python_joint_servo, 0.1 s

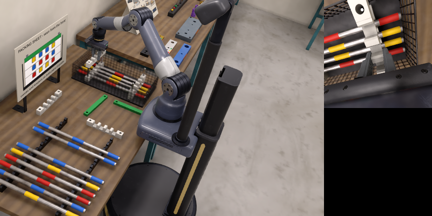R joints 24 61 56 0 63 -114, 603 -236 930, 0 0 -100, 100 1 0, 24. Torso joints 573. Base. Camera -166 1386 2137, 14 -76 -64, -91 -35 21
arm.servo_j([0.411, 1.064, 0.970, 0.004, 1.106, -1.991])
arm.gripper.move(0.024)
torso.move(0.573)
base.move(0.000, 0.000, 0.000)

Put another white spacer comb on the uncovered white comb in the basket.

arm.servo_j([0.412, 1.121, 0.975, 0.004, 1.044, -1.992])
arm.gripper.move(0.000)
